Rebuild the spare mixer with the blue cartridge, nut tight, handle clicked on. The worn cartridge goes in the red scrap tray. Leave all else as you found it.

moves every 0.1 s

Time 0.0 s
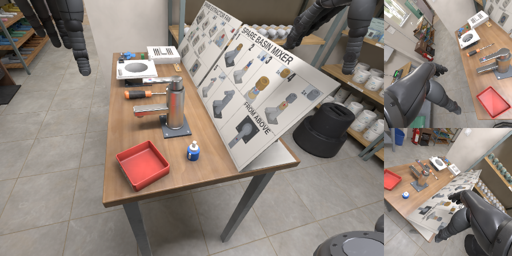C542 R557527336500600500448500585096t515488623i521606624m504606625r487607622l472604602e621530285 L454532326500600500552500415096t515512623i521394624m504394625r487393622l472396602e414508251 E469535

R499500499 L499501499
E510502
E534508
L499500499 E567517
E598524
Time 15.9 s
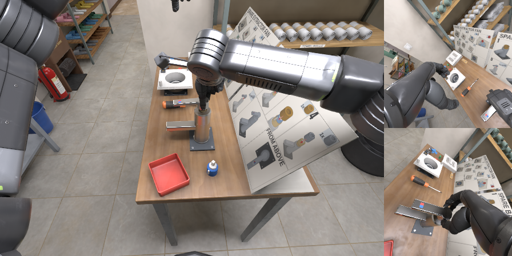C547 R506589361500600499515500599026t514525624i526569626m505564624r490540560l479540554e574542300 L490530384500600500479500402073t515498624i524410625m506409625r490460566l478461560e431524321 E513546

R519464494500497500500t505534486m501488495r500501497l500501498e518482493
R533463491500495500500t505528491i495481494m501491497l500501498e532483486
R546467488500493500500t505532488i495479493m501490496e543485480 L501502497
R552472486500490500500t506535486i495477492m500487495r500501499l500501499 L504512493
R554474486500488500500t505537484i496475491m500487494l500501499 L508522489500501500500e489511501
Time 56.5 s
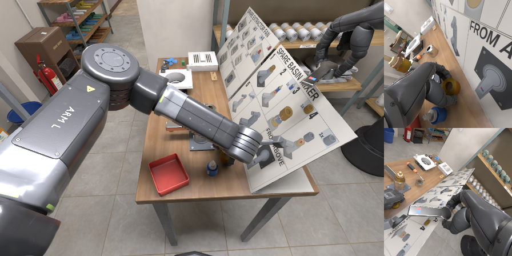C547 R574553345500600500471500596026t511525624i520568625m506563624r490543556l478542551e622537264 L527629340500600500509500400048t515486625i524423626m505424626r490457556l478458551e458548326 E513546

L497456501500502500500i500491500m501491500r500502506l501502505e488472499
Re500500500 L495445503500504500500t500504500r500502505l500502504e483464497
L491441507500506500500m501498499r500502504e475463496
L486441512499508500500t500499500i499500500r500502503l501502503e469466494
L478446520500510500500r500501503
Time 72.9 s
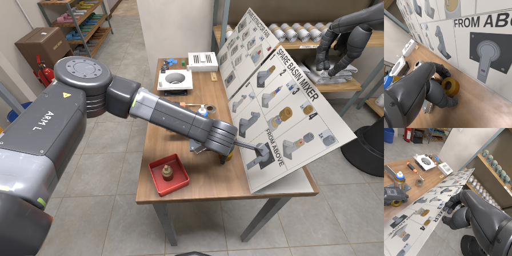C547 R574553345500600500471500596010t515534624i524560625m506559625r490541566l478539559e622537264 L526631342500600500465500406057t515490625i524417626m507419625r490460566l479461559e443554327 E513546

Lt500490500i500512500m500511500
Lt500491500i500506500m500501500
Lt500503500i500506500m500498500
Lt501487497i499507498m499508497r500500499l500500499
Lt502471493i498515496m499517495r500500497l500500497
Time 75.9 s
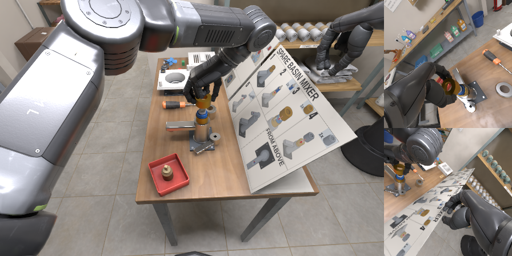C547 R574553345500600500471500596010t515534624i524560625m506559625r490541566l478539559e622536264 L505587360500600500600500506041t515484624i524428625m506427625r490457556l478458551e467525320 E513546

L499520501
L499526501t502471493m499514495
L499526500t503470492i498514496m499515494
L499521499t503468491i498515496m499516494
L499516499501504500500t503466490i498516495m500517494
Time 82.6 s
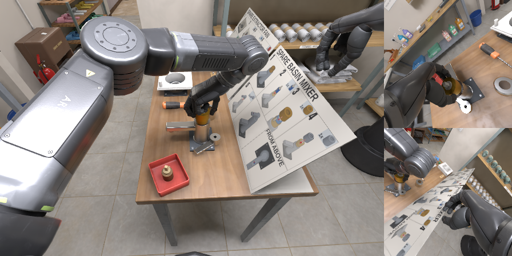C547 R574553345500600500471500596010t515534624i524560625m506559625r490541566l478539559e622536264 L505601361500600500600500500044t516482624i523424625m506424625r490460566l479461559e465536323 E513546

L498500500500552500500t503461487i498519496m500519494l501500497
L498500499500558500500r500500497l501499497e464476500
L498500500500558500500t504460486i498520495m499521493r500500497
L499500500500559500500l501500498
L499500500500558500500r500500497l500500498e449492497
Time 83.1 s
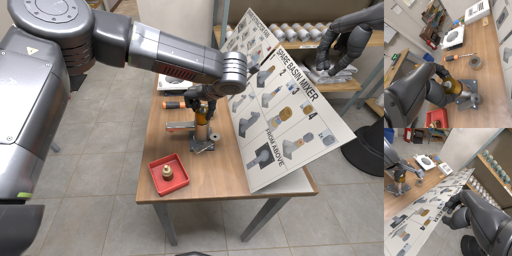C547 R574553345500600500471500596010t515534624i524560625m506559625r490541566l478539559e622536264 L505601361499600500549500413040t515481624i524425625m505426625r490460561l479460555e445526323 E513546

L499500499500558499500t504460485l500500498
L499500499500557499500e447502493
L499500499500554500500t503461486m501519493r500499497l500499498
L500500499500551500500e465504492
L500500499500543499500
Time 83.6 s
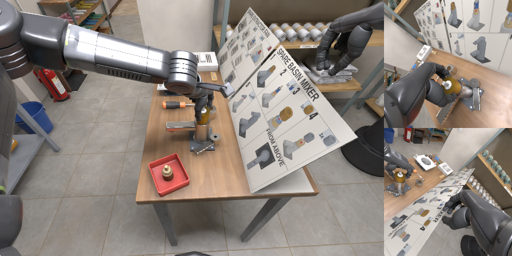C547 R574553345500600500471500596010t515534624i524560625m506559625r490541566l478539559e622536264 L505601360499600500459500409040t516480624i524425625m505425625r490459558l479460553e421527319 E513546

L500500499500536499500t503463487r499499499l500499499e483505496
L500500499499532499500t503464488i498519496
L500500499499531499500i498518496m500519494r499499499l500499499e488523502
L500500499499532499500r500498499e488539505
L500500499500534499500t503465488e495547507
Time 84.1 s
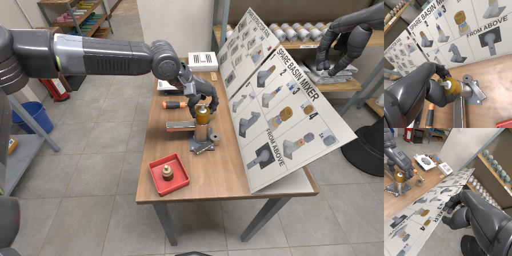C547 R574553345500600500471500596010t515534624i524560625m506559625r490541566l478539559e622536264 L505601361500600500409500459041t515480624i524425625m506425625r490458556l478458551e414537320 E513546

L500500499500535500500t503465489m500518494e503547507
L500500499500540500500e515548508
L500500499500548500500e530539510
L500501499500553500500
L500501499500557500500t504466489i498517496
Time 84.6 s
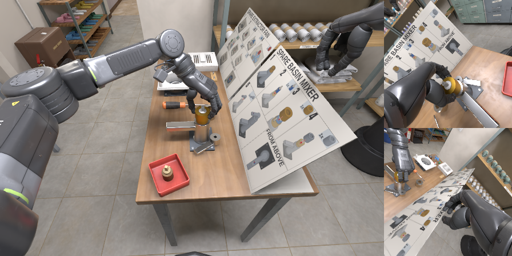C547 R574553345500600500471500596010t515534624i524560625m506559625r490541566l478539559e622536264 L505601361500600500408500539041t515481624i524425625m506425625r490457556l478458551e426558325 E513546

L500500498500543500500
L500500498500521500500
hold
hold
Lt503468491i498515497m500516495
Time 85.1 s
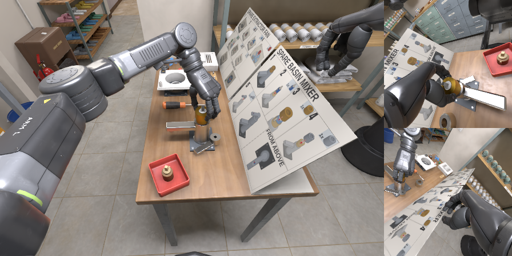C547 R574553345500600500471500596010t515534624i524560625m506559625r490541566l478539559e622536263 L506601361501600500430501571041t515481624i524425625m506426625r490457556l478458551e438558327 E513546

Lt501484497i499507499m500508498
Lt500501500i500499500m500500501
Lm500499500
L499501499501496501500t500501500i500498500m500498500
L499501499501475501500t501500500i500498500m500498499e472500497
L499501500501453500500t501502500i500496500m500496500
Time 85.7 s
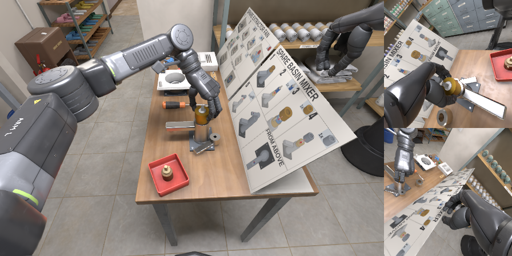C547 R574553345500600500471500596010t515534624i524560625m506559625r490541566l478539559e622536264 L506601361499600500420499560047t515485624i524423625m506424626r490457556l478458551e432558326 E513546

L498500499500448499500t501507500i500492500m500492500r500501502l500501501e449494489
L498499498500450499500t500506500i500494500m500495500r500502506l501502505e457484488
L499499499500453499500t500503500i500497500r500502504l500502504
L500500499501458499500r500502506l501502504
L500500499501461499500t500499500m501500500r500501505l500501504
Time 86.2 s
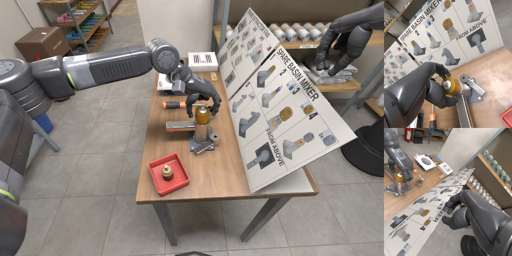C547 R574553345500600500471500596010t515534624i524560625m506559625r490541566l478539559e622536264 L505601361499600500405499468058t515490624i524417625m506417625r490459562l478461556e413552321 E513546

L500499499500462499500r500501505e495478497
L500500499500463500500r500500502
L500500499500463500500r500500501l501500502
L501500499500460500500e515490505
L500500499500456500500
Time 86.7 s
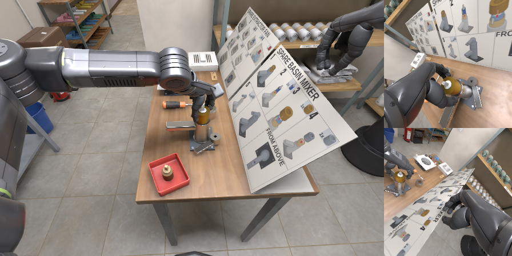C547 R574553345500600500471500596010t515534624i524560625m506559625r490541566l478539559e622536264 L505601360500600500450500413057t515489624i524417625m507417625r490460566l479461560e415543321 E513546

L500500500500451500500
L500501500500445500500e543493511
L500501500500441500500
L500500500500440501500
L500501498499441501500e555499504
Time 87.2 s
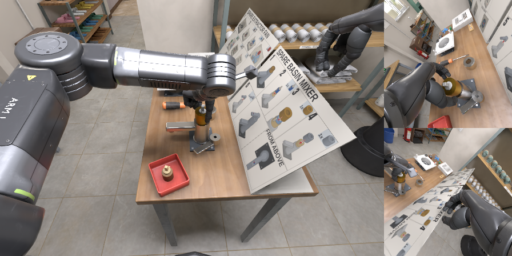C547 R574554346500600500471500596010t515534624i524560625m506559625r490541566l478539559e622537264 L505601361501600500551500414057t515489624i524417625m507417625r490460566l479461560e437543327 E513546

Re500498499 L500501498499441501500e556485498
Re500503501 L500500498499441501500e555481493
Re500504501 L499500498499441501500e550487491
L500499499500443501500e543496490
L500499499500463500500
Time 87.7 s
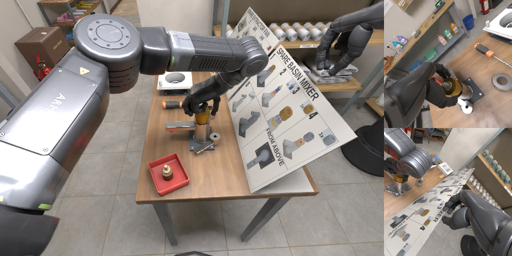C547 R574553345500600500471500596010t515534624i524560625m506559625r490541566l478539559e622536264 L505601361500600500600500501057t515489624i524417625m507417625r490460566l479461560e464536324 E513546

L500500499500486500500
hold
hold
Lt500498500i500503500m500502500
Lt500492500i500508500m500508500
Lt500488500i500512500m500512500
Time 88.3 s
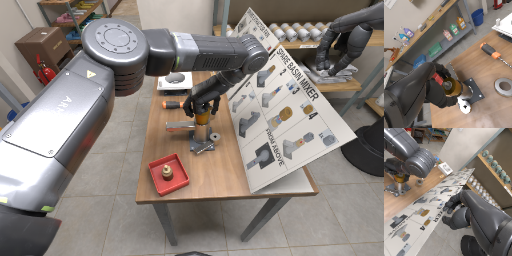C547 R574553345500600500471500596010t515534624i524560625m506559625r490541566l478539559e622536264 L505601361500600500600500507053t515487625i524420625m507420625r490460566l479461560e466537323 E513546

L499501499500504499500t500489500i500510500
L499501499500525499500t500491498i499504499m499504498l500500499
L499501499500547500500t501475494i498510498m499510496r500500497l500500498e475479501
L499501499500557500500t503461486i498517495m499517493l501500497
L499500499500559500500i498519496r500500497
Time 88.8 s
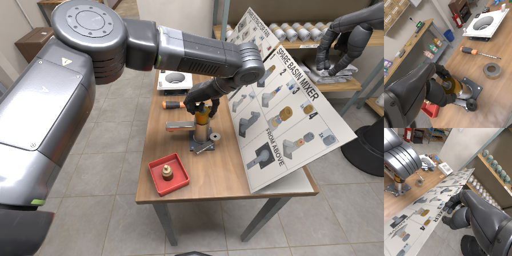C547 R574553345500600500471500596010t515534624i524560625m506559625r490541566l478539559e622536264 L505601361500600500587500451041t516481624i524425625m505425625r490460564l479461558e456531324 E513546

L498500499500559500500t503460485i498522494m500520493r500500497l501499497e455484499
L498500500500559500500t502461486m500521493r500500497
L499500500500558500500l500500498e447493495
L499500499500559499500r500500497l500500498
L499500499500557499500t502462487i497521495m500519494l500500498e450505492
